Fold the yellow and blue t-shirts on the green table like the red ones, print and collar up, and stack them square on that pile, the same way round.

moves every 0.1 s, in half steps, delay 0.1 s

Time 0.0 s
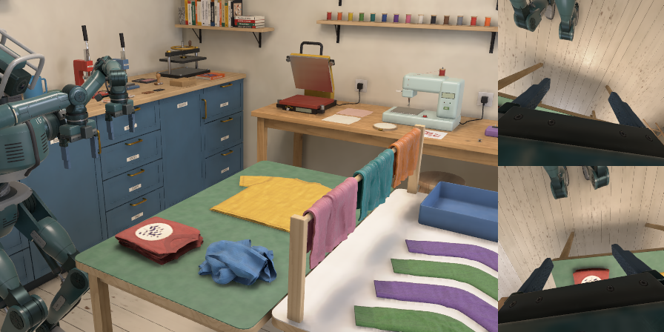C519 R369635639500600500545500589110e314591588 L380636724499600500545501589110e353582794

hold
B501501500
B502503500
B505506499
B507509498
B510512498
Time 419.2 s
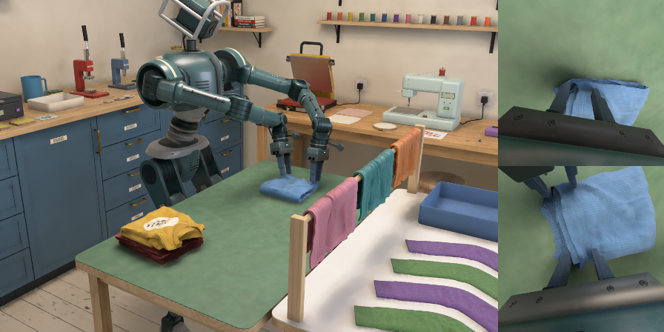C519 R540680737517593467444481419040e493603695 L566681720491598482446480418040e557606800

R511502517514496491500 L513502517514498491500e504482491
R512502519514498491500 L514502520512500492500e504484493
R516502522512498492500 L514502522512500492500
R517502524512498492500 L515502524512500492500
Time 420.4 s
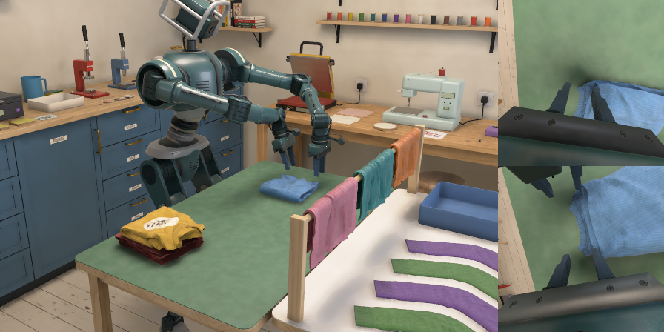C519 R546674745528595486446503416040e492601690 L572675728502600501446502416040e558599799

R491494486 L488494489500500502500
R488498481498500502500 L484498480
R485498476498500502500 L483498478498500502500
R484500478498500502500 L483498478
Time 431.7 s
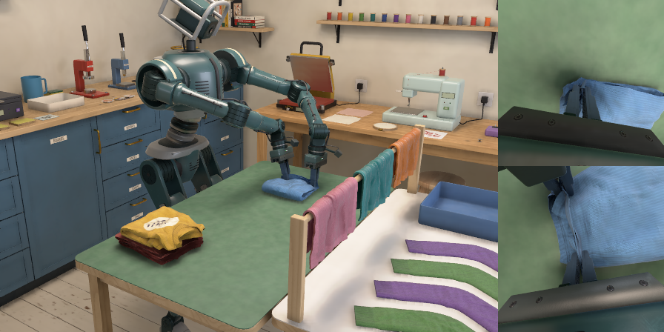C519 R542686738523594474445490417007e491607693 L565686721494599492446490417008e556607795

hold
hold
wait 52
R500498500 L502502502
R500488500 L502492502
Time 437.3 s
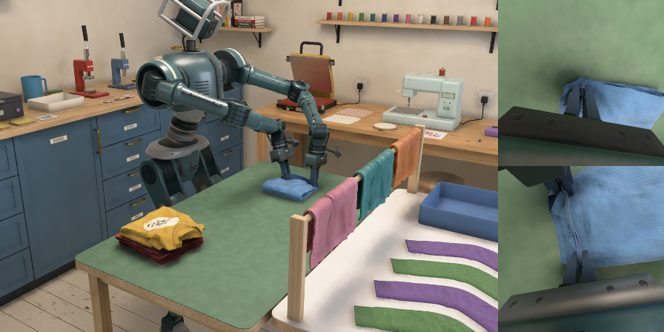C519 R542686738522594474445490417007e491607693 L565686721494600492446490417008e556606795

R498480498 L500482500
R497472497 L498474500
R498470498 L498470498
R498470498 L498470498
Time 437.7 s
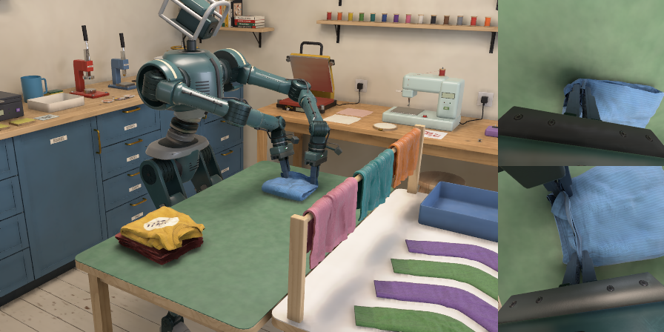C519 R541682737522594475445491417006e492604691 L565682721494600493446491417007e557604796

R498474498 L498474498
R498480498 L498480498
R498488498 L498488498
hold
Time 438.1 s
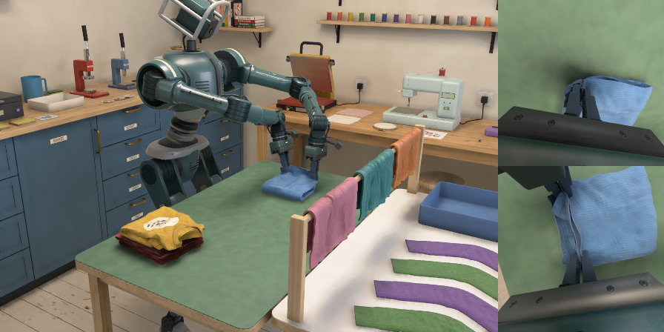C519 R541677737522594475445491417006e492601689 L565677721494600493446491417007e558602797

R500500500
hold
hold
R498492498 L498492498
R497484495 L497482495
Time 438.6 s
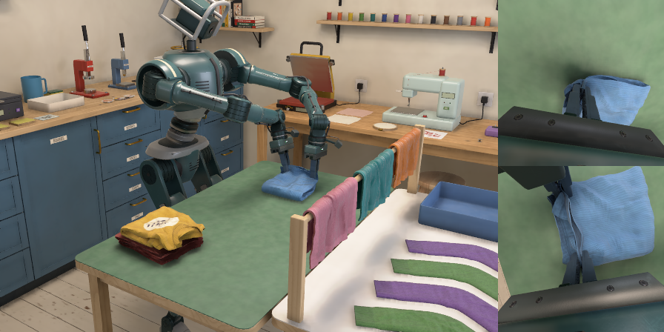C519 R541676737522594474445490417006e492601689 L565677721494600493446491417007e558602796

R495476493500500498500 L495476493
R494474492 L494474492
R494474490 L492474490500500498500
R492474490502500500500 L492472488
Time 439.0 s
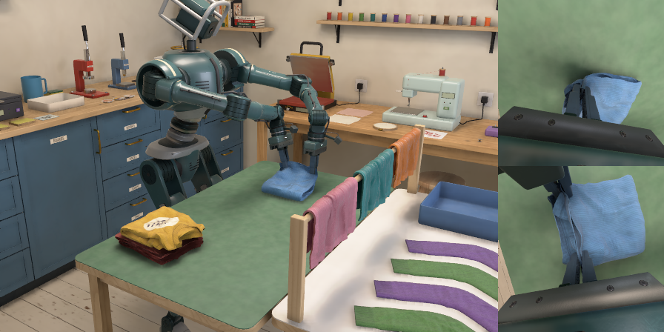C519 R540671735523594475445491417006e491598686 L563671719494600493446491417007e558600796

R492470490 L494470488
R492468488 L492468490
R492466488 L491468488500500498500e502478490
R491466486500500498500 L491466486
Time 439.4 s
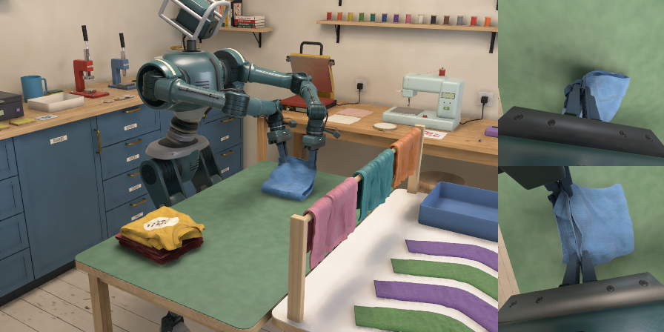C519 R538664732523594476445492417006e491594681 L562664716495600493445492417007e558597794

R491466488502500498500 L491464486502498498500
R489464485 L489464483
R487462483502498500500 L488462481502500498500
R488460481502498498500e488468471 L486460478
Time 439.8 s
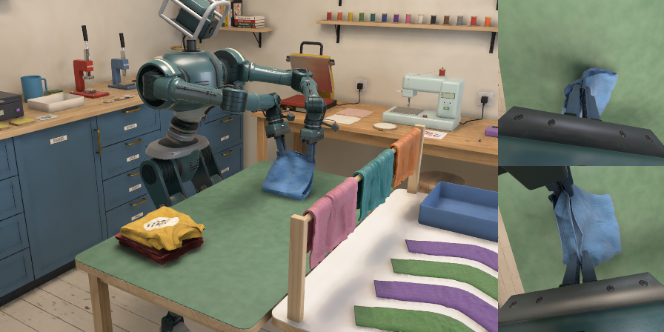C519 R536656729524594477445494417006e489590676 L560657713496600495446494416007e558593791

R486460478e488470473 L484458478502500498500
R486460480 L484460478
R486460478502500498500 L486460478502500498500
R486460478 L486462478
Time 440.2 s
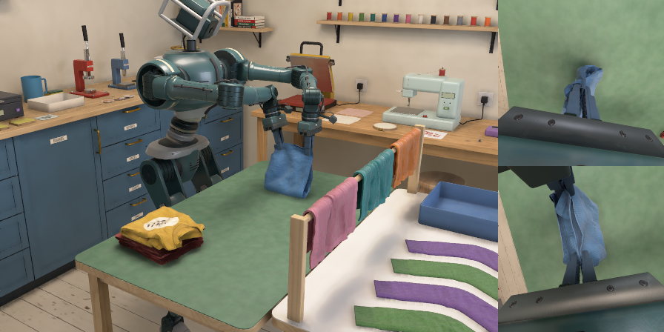C519 R533647724525594479445496416006e486584670 L556647708498600497446496416007e558589786

R484462478502496498500 L487460483502496498500
R484464480502492500500 L487462485502490498500
R484466482502490500500 L487462487502488498500
R482466481502488500500 L486462489502486498500
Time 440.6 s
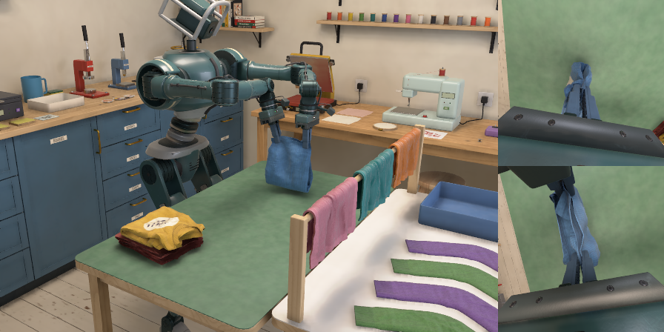C519 R530640720526595481449497414006e482580664 L554640705499600498450498413007e557585781

R482466481500486498500e484490482 L486462491500484498500e495474487
R482468481502486498500e474480471 L485464493502484500500
R480472481502486498500e472480471 L485468495502486500500
R480474481502486500500 L486472497502484498500
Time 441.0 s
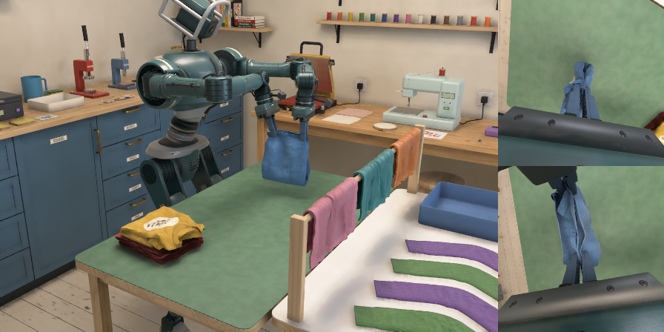C519 R526633716529595485458499409006e476577657 L551633703500600499460499408007e556581779

R481478483502484500500 L486478499500480500500
R481482483502482500500 L485482501500474500500
R482484481500480500500 L485486503500472500500
R482486481500476500500 L483486504500472500500
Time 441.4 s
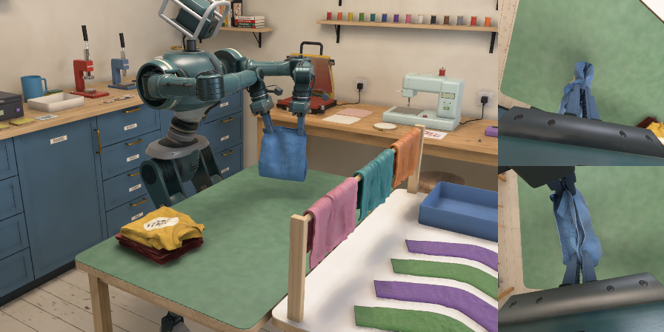C519 R522629713531595490470500405006e470575651 L548628703500600500477500403007e555578778

R482488481500474500500 L482488506500472500500e501486506
R482488481500474500500 L482486508500470500500
R482488481500476500500 L480488508500470502500
R480490481500476500500 L480492508500470502500
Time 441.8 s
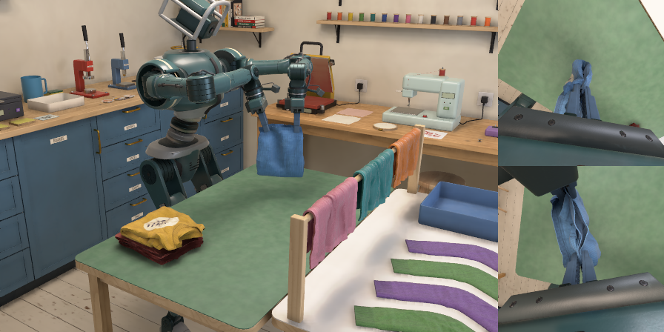C519 R518626708532595497489500401006e463575646 L543626705500600500500500400007e556576779

R482492481500476500500 L480494508500472500500
R482492481500474500500 L477492509502472500500
R481492483500476500500 L478494507502472502500
R481494483500476500500 L476496507500474502500
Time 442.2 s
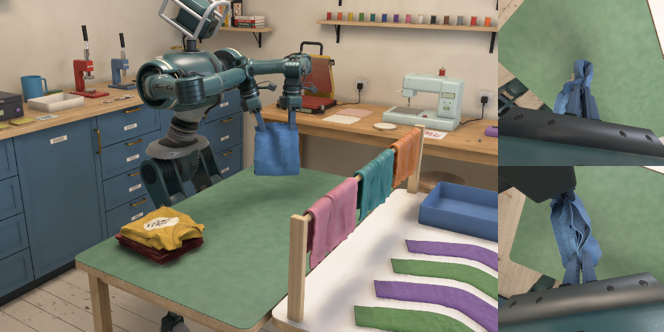C519 R515625705533594502505500400006e455575641 L539624707500600500519500402007e556575780

R481496483500476502500 L476498507500476500500
R481496483500474502500 L476496507500478500500
R481496483500476500500 L474496506500478500500
R481496485500476500500 L472498506500478500500
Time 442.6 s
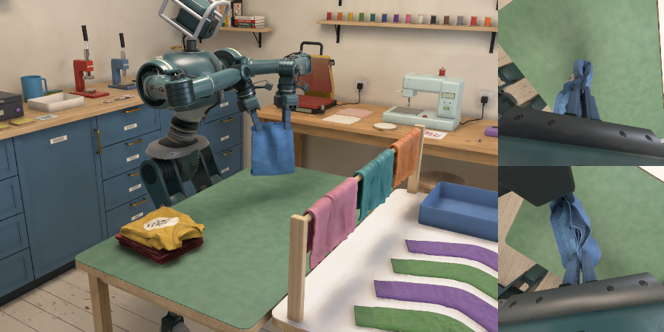C519 R511624701531595508523500403006e447577637 L534624708500600500535500406007e556575780

R481496485500476500500 L472498506500478500500e497490495
R479498485500476500500 L472498506500480500500e498488500
R479498485500476500500 L472498506500480502500
R481498485500476500500 L472498506500480502500
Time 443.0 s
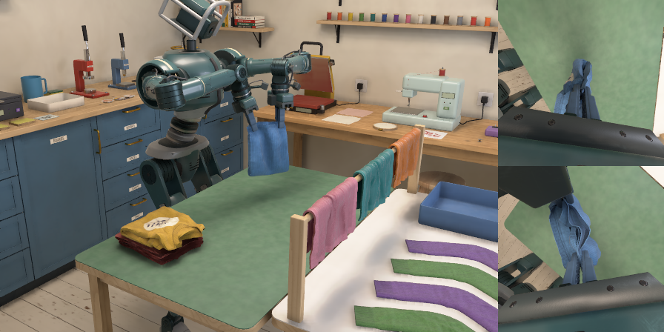C519 R506623698530595513539500408006e440578635 L528623709500600500549500413007e555573780

R482498488500478500500 L474498506500480500500
R480498487500478500500 L474498506500480500500
R480498489500478500500e472496496 L473500508500482500500
R481498492500480500500 L475500509500482500500
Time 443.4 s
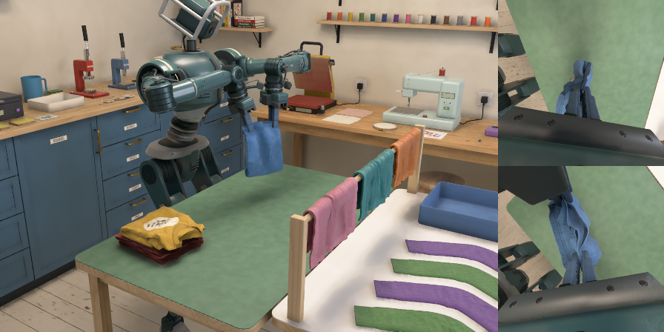C519 R502623695528594518554500416006e434579633 L523623711500600500561500421007e555573779

R483500492500480500500 L477500509500482500500
R483500492500480502500 L478500507500484502500
R485500495500480502500 L478500507502486502500
R487500495500482500500 L478500507502486500500
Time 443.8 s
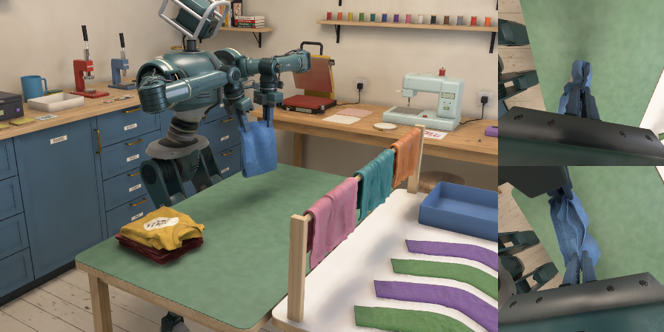C519 R499623694524595521565500424006e430579632 L518623713500600500570500429006e555572778

R486500497500482500500 L480500508500486500500
R486500499500482500500 L482500508500486500500
R488500499500482500500 L482500508500488500500
R488500499500484500500 L482500508500488500500
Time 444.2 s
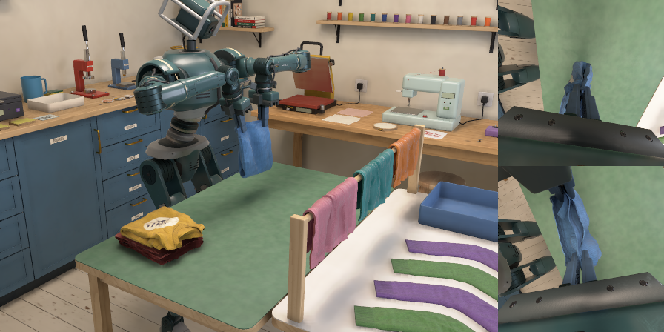C519 R496623693522594524574500433006e427580632 L514623714500600500577500436006e554571778

R488500499500484500500 L484500507500490500500
R487500501500486500500 L486500507500490500500
R490500500500486500500 L487500505500490500500
R492500500500488500500 L487500505500492502500
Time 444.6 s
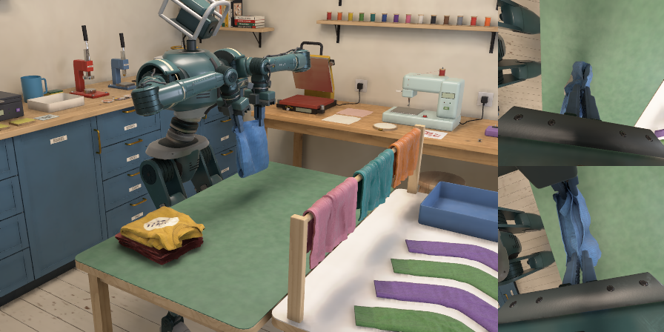C519 R494623693519594527581500441006e425581632 L511623716500600500581500442006e554571777

hold
L498500502500498500500
hold
hold
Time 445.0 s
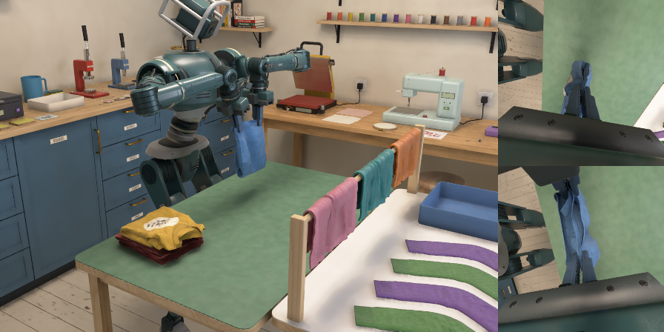C519 R493623693519594527582500443006e425581632 L510623716500600500583500444006e554571777

hold
hold
hold
hold
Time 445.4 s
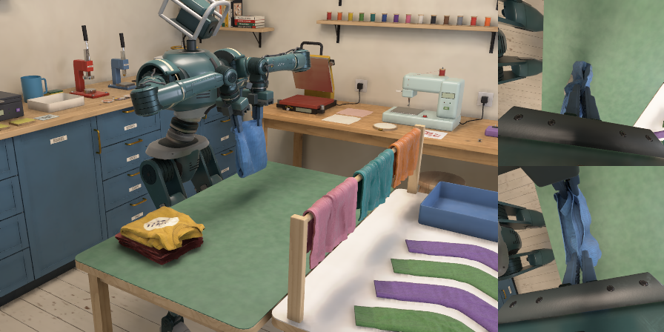C519 R493623693519594527582500443006e425581632 L510623716500600500582500443006e554571777

hold
hold
hold
hold
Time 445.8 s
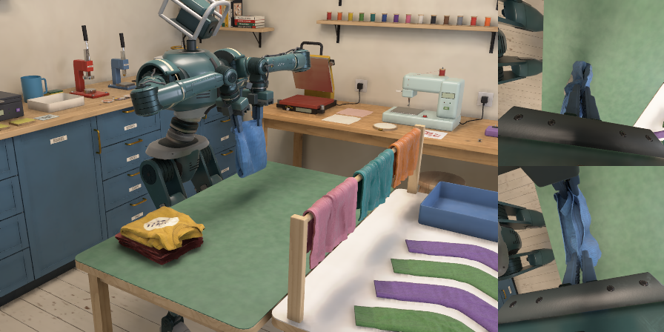C519 R493623693519594527582500443006e425581632 L510623716500600500582500443006e554571777

hold
hold
hold
hold
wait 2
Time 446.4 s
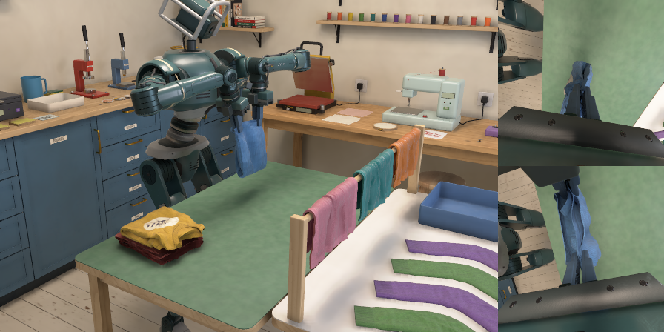C519 R493623693519594527582500443006e425581632 L510623716500600500582500443006e554571777

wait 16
B500499500
B500497500
B500495500
B500492500
B499489500
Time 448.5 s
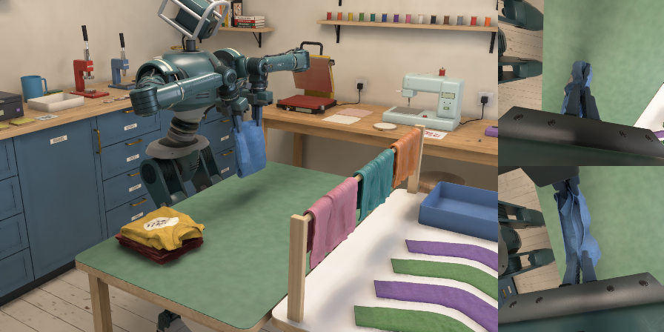C519 R492623692519594527582500443006e424581630 L509623714500600500582500443006e553571775

B499486500
B499483500
B500480501
B499478501
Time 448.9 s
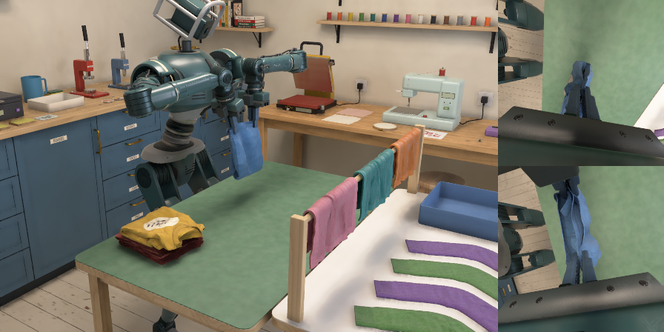C519 R488623686519594527582500443006e420581624 L504623709500600500582500443006e549571770

B499476500
B499473500
B499471500
B499469501
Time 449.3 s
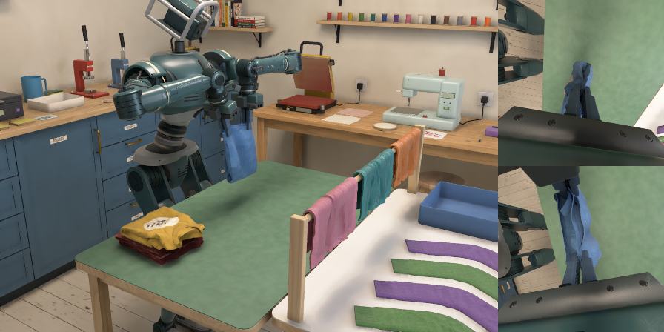C519 R482623677519594527582500443006e413581615 L498623700500600500583500444006e542571761

B499467500
B499465500
B498464500
B498463501
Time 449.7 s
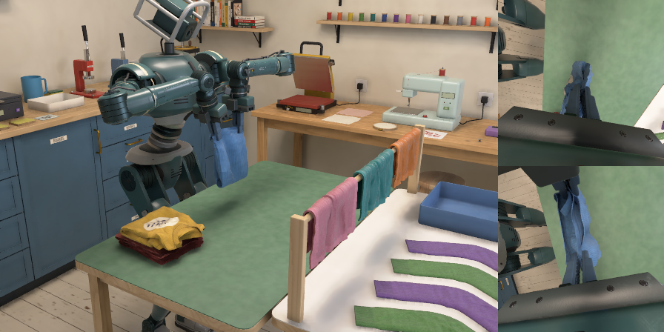C519 R472623664518594527582500443006e405581604 L488623687500600500583500444006e534571749

B498461501
B499460501
B499459500
B499459500
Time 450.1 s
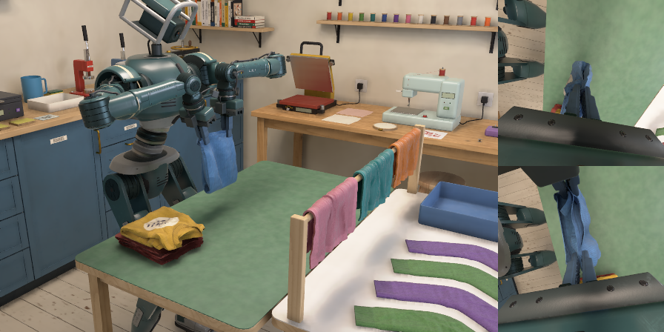C519 R464623652518594527583500444006e395581590 L480623675500600500583500444006e524571736

B498459501
B498459501
B498459501
B499459500
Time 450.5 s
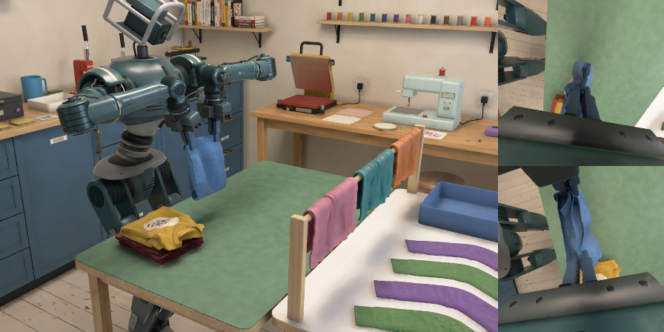C519 R454623638518594527583500444006e385581576 L470623661500600500583500444006e514571722

B499460500
B498461500
B498462501
B499463501
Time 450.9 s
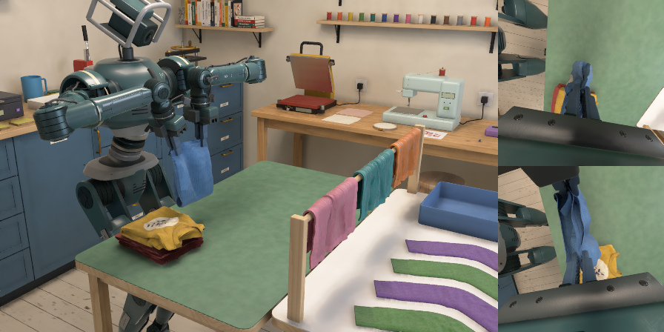C519 R444623625518594527583500444006e376581562 L460623648500600500583500444006e504571709

B499465501
B499466500
B498467500
B499470500
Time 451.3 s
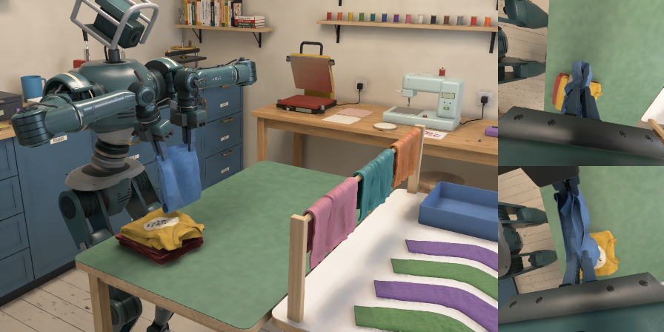C519 R436623613518594527583500444006e368581551 L452623636500600500583500444006e496571697

B499472501
B499475501
B499477500
B499479500
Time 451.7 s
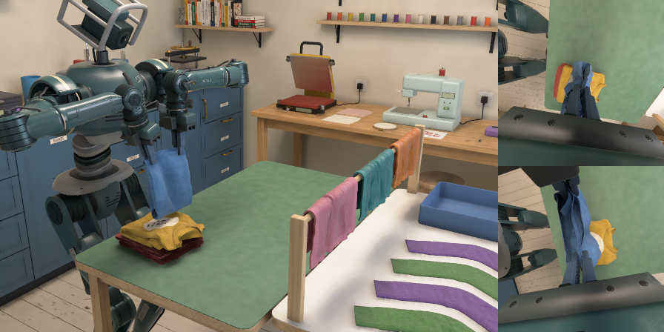C519 R429623603518594527583500444006e361581542 L445623626500600500583500444006e489571688

B499482500
B499484500
B500487500
B500490500
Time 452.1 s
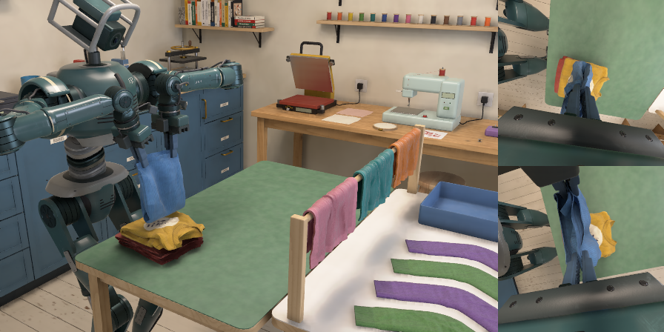C519 R425623598518594527583500444006e357581536 L441623621500600500583500444006e485571683

B500494500
B500497500
hold
hold
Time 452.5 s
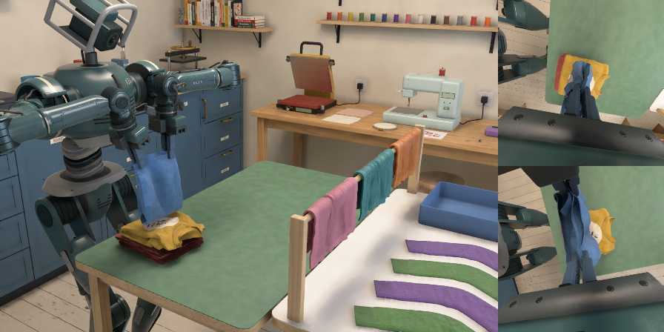C519 R425623597518594527583500444006e357581535 L441623620500600500583500444006e484571681

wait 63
R495500503502500502500 L495500503502500502500
R490500506503500505500 L491500504503502505500
R486500507505500507500 L488500506505502507500
R484502507506500508500 L486502507506502508500
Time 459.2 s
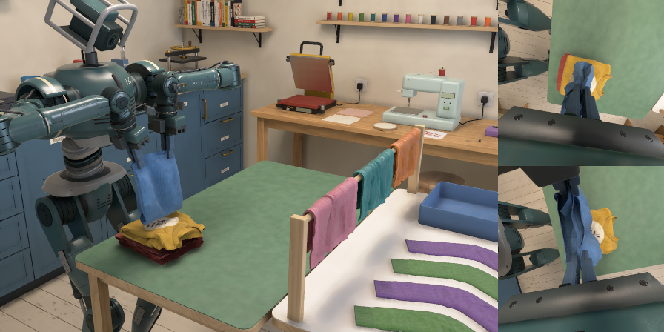C519 R423623598516594529583504444006e356581535 L439623621497600502582503443006e484572681

R484504509506500510500 L486502509508502510500
R481504510506498510500 L483502511508502510500
R481504512508498512500 L483504511508502512500
R479504512508500512500 L481506510508504512500
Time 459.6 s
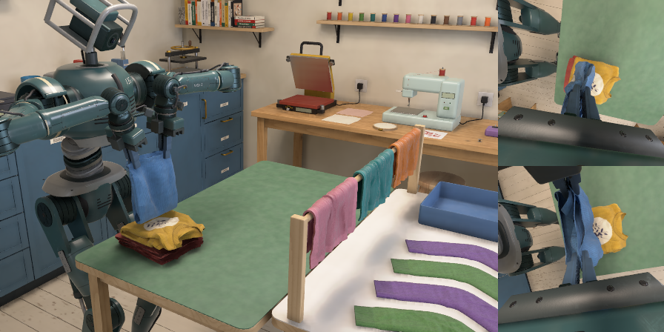C519 R419624600509594534582512444006e356582535 L436624623490599507581513443006e484574680

R479506512508500512500 L481506510508504510500
R479508512508500510500 L481506510508502510500
R481508512508500510500 L483508511508500510500
R483510513508500510500 L485510511508500510500
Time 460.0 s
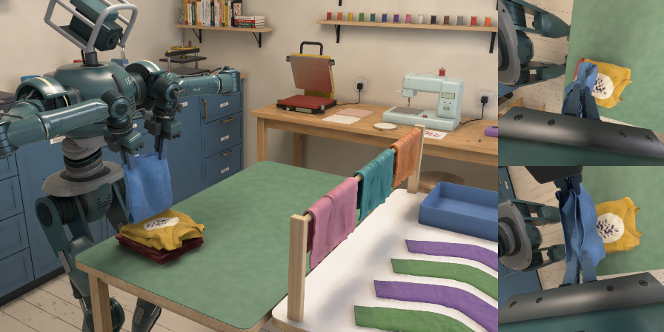C519 R415625602502592539581522445006e355583535 L432625625482598513579522442006e484577680

R485510511508498510500 L487510511508502510500
R486510509506498508500 L488510509506502508500
R488510508505500505500 L488510508505502507500
R490510508505500505500 L490510506503500505500
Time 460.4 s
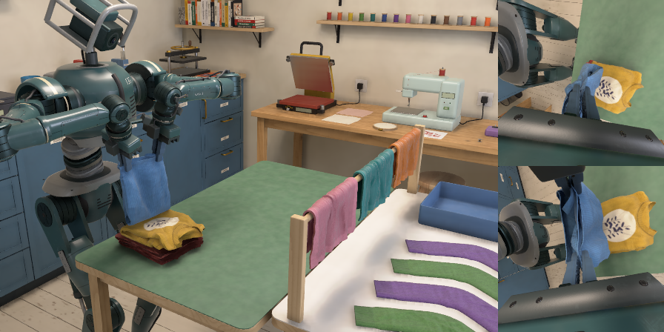C519 R412627604496590543579529446006e355585534 L429627627477596518576529442006e484579679

L495506503503500503500
hold
hold
hold
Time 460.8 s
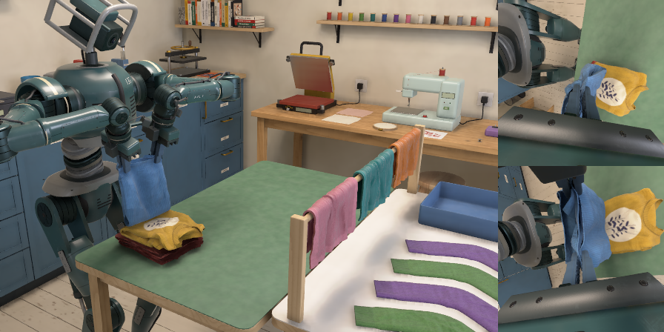C519 R411628605495590544579530447006e355586534 L428628627475595519576531443006e484580679

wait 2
R495496503 L497496503
R493494505 L493492505
R490492506 L490490506
R490492506 L490492506
R488492506 L490492508
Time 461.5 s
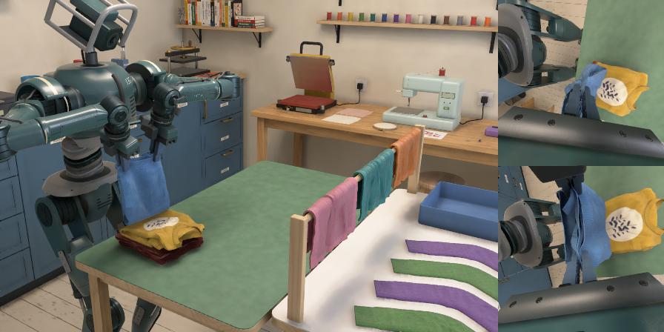C519 R410627606495590544579530447006e354585534 L427627628476595519576531443006e484579679

R488492508 L488494508
R488496509 L488496508
R488498509 L486498507500500502500
R486500509502500502500 L486500509
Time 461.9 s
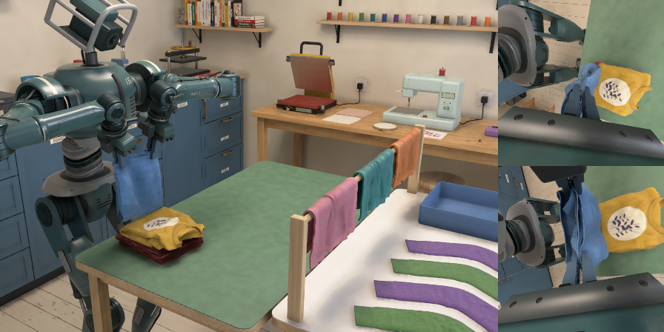C519 R407625608495590544579530447006e353585534 L425626630476595519576531443006e484579679

R486502509 L485502511502500502500
R488506508502498502500 L488504508
R493508505502498502500 L493508505502500502500
R498512502502500502500 L498514502502500502500
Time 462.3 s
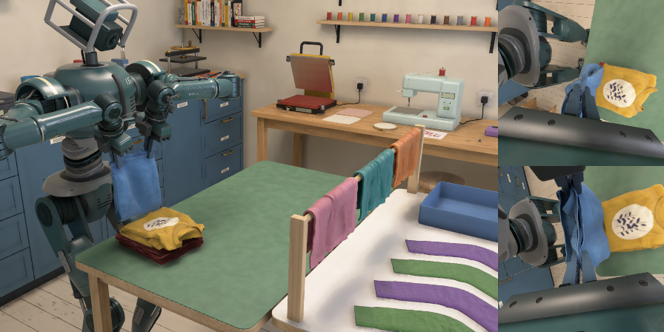C519 R405626609494589544579532448006e352585534 L422626631474595519576532443006e484580679

R500516502502500502500 L500518500e500504500
R500520500 L500520500502500502500
R500520500502500502500 L500518500
R505516497503500503500 L505516497502500502500
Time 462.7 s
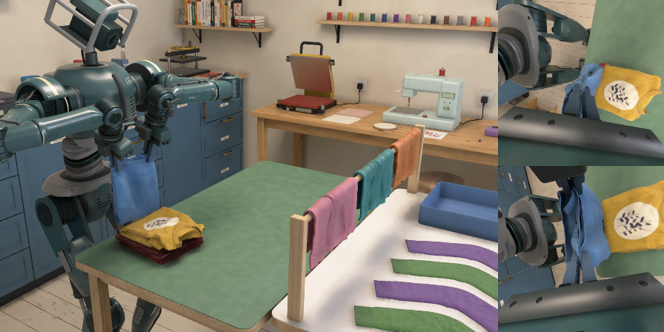C519 R404630609493589545579533448006e352587534 L422630632473594520575534443006e484582679

R510510494503498503500 L510512494503500503500
R517508487 L517508489503498503500
R522506484502498502500 L522508486503498503500
R524506483503498505500e513498499 L524508485
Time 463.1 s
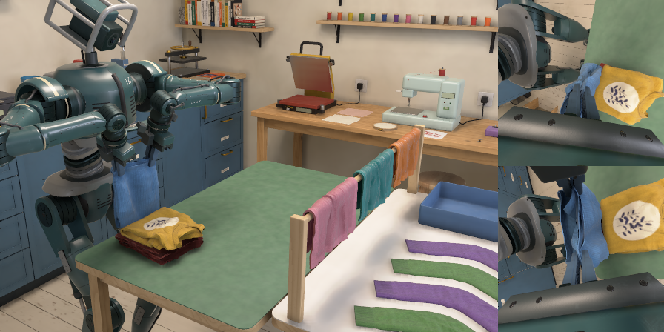C519 R407632608491588547578535449006e354588535 L424632630471593522575536444006e485584679

R524508485503498505500 L524508485503500503500
R526508483503498503500 L526506485503500505500
R524506485503498503500 L524506483
R524506485503498503500 L524508483502498502500
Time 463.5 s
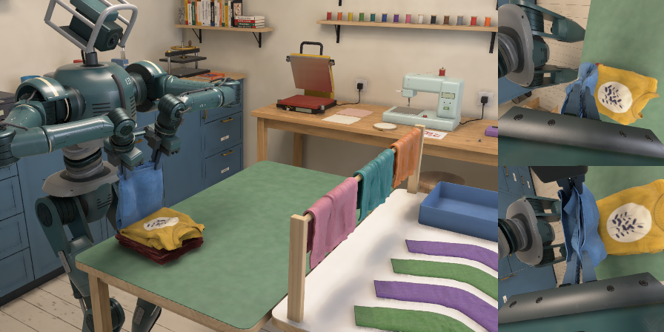C519 R413634604487586549578539451006e357589535 L430634626468592524574540445006e485585679

R522506484502498502500 L523508487503498503500
R522506484502498502500 L521506488
R519504488502500502500 L517504487502500502500
R510504492502500502500 L510504492
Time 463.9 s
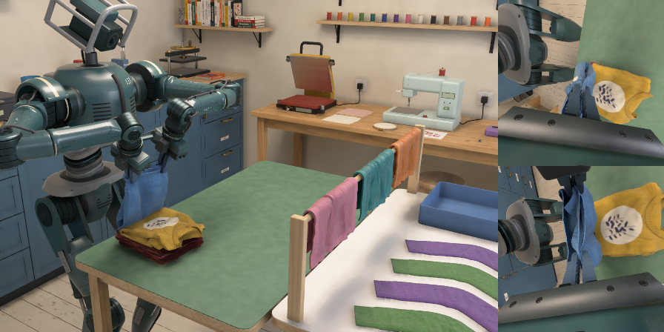C519 R417635601486586550578541452006e360590535 L434635624466591525573542446006e484587678

hold
R500500500 L502500500
hold
hold
R507500495502500502500 L507500495
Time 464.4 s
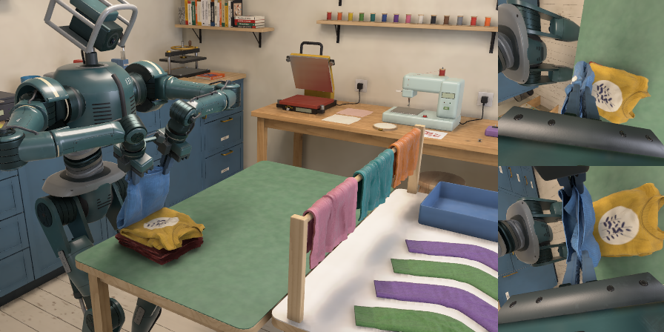C519 R418635600485585550578541452006e361590535 L435636623466591525573542446006e484587678

R515500489 L515500489502500502500
R522502484503498505500 L522502484503498505500
R526504483505498505500 L524506483505498505500
R528508484505498505500 L526508483505500505500e496498491
